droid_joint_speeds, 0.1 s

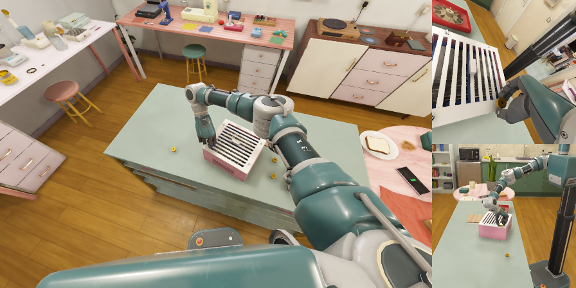R joints 72 5 -96 49 100 -105 -150, 519 -11 135, 0 2 -100, -97 -26 0, 22, tips 16 28 125, 24 65 125, 6 65 126, -10 40 66, -22 39 59. Torso joints 832. Base. Head -5 58. Camera 124 -7 739, 52 -5 -85, -9 -100 0

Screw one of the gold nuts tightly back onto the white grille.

[0.00, 0.00, 0.00, 0.01, -0.03, -0.01, -0.05, 0.94, -0.003, -0.021, -0.003, 0.000, -0.020, 0.000, 0.000, -0.018, -0.001, 0.000, 0.000, 0.000, 0.000, 0.000, 0.000, 0.000, 0.000, 0.000, 0.00, 0.00, 0.00]
